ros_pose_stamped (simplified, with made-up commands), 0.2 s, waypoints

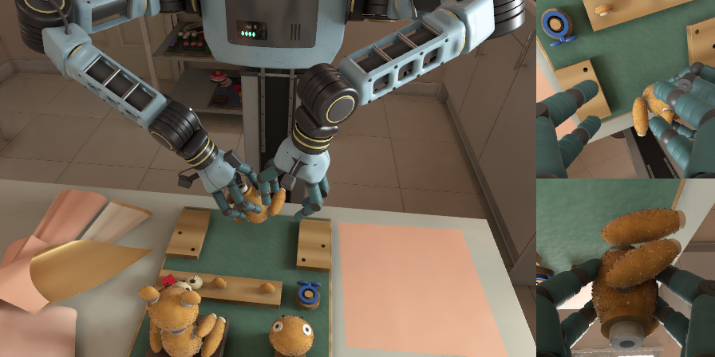R 413 -8 97, -3 59 -81, -100 -2 2, 34, tips 19 -25 129, 19 25 130, -19 26 130, -19 -25 130. L 481 69 176, -2 -22 -97, -28 -93 22, 46, tips 19 31 131, 19 -31 131, -19 -31 131, -19 31 131. Base. Camera 991 93 676, -75 -8 -66, -11 99 0
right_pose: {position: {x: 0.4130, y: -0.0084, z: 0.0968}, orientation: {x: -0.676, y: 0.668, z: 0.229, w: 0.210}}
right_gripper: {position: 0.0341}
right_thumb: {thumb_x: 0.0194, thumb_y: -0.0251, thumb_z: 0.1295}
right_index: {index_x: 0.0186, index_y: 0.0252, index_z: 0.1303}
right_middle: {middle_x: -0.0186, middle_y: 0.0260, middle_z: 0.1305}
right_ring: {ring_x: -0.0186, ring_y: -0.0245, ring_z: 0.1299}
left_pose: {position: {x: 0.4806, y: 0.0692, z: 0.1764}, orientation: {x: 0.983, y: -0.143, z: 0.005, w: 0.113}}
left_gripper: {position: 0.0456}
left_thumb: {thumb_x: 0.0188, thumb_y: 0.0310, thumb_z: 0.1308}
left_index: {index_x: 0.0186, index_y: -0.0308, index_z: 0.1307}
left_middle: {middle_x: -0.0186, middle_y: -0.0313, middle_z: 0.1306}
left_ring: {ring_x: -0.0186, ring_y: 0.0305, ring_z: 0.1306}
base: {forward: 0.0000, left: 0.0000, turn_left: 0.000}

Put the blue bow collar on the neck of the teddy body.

right_pose: {position: {x: 0.4322, y: -0.0077, z: 0.0825}, orientation: {x: -0.704, y: 0.693, z: 0.119, w: 0.097}}
right_gripper: {position: 0.0191}
right_thumb: {thumb_x: 0.0184, thumb_y: -0.0038, thumb_z: 0.1220}
right_index: {index_x: 0.0206, index_y: -0.0088, index_z: 0.1145}
right_middle: {middle_x: -0.0186, middle_y: -0.0091, middle_z: 0.1144}
right_ring: {ring_x: -0.0186, ring_y: 0.0083, ring_z: 0.1142}
left_pose: {position: {x: 0.5508, y: 0.1027, z: 0.1485}, orientation: {x: 0.998, y: -0.050, z: 0.004, w: 0.038}}
left_gripper: {position: 0.0463}
left_thumb: {thumb_x: 0.0188, thumb_y: 0.0309, thumb_z: 0.1308}
left_index: {index_x: 0.0186, index_y: -0.0316, index_z: 0.1304}
left_middle: {middle_x: -0.0186, middle_y: -0.0322, middle_z: 0.1304}
left_ring: {ring_x: -0.0186, ring_y: 0.0313, ring_z: 0.1303}
